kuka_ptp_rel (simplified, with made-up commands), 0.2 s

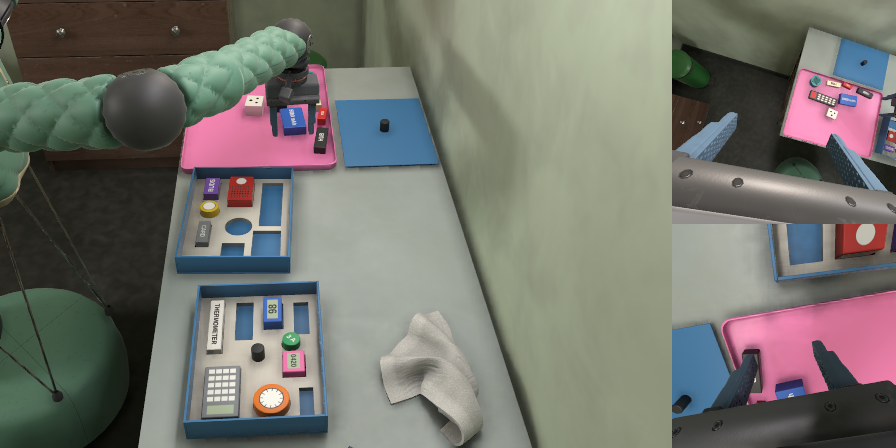R joints 112 33 -113 102 -74 76 154, 770 -88 85, 0 -1 -100, -100 0 0, 68. L joints 137 69 -91 117 105 -103 50, 584 387 478, 43 0 -90, 0 -100 0, 110. Torso joints 546. Base. Camera 659 -1447 966, 12 75 -65, 99 -14 2

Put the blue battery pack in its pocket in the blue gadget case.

R: PTP_REL {A1 -0.80, A2 -5.21, A3 0.96, A4 -2.77, A5 0.67, A6 -0.58, A7 2.01}
L: PTP_REL {A1 0.05, A2 -0.09, A3 0.02, A4 -0.01, A5 0.04, A6 -0.04, A7 0.07}
